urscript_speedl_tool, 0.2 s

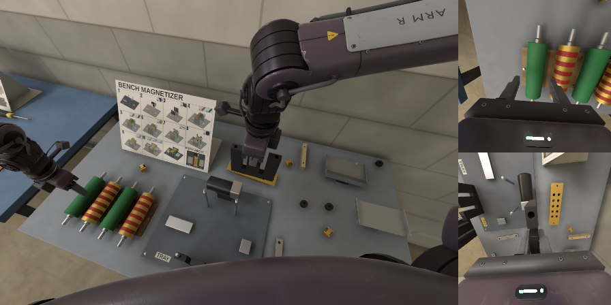R 68 407 276, 2 100 3, 31 -3 95, 16. L -533 600 275, 0 100 0, 95 0 -30, 62. Base. Camera 1510, 0 81 59, 100 0 0

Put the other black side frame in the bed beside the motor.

speedl(in_tool([0.189, -0.148, -0.025, 0.07, 0.04, 0.00]), a=5) # right
rq_move(254) # right
speedl(in_tool([0.000, 0.000, 0.000, 0.00, 0.00, 0.00]), a=5) # left
rq_move(112) # left
set_base([0.000, 0.000, 0.00])
